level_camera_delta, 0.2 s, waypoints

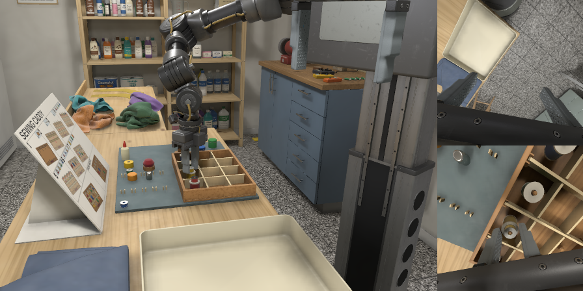R -80 439 1036, 0 100 -1, 58 1 82, 30. L 144 59 457, 0 100 0, 60 0 -80, 110. Base. Camera 505, 0 34 94, 100 -1 0

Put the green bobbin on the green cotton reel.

R500492500501500500500 L501500500 B500500500
